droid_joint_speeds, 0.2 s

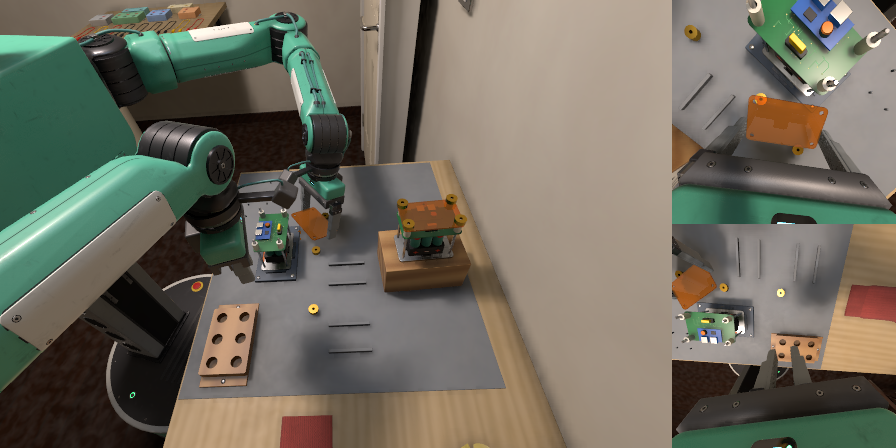R joints 105 29 -97 115 -78 85 54, 479 -63 188, 1 0 -100, 50 -87 0, 20. L joints 85 48 -96 110 95 -75 -70, 512 174 49, -13 -20 -97, -75 66 -4, 103. Torso joints 577. Base. Camera 707 -286 592, -21 63 -75, 97 24 -7

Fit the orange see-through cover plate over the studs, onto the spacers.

[-0.01, 0.00, -0.01, 0.00, -0.01, -0.01, 0.00, 0.82, 0.13, 0.04, -0.03, -0.04, 0.12, -0.05, -0.09, 0.15, 0.006, 0.000, 0.000, 0.00]
